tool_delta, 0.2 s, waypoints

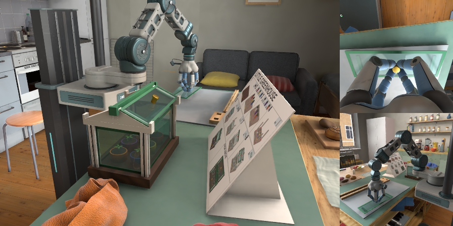R 104 392 1458, 0 100 0, 93 0 37, 11, tips 0 -15 156, 15 0 156, 0 14 157, -15 0 156. Base. Camera 1234, 0 35 94, 100 -1 0

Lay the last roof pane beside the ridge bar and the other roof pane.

R487491473500500499489t500513493i479500488m500479488r521500488 B500500500
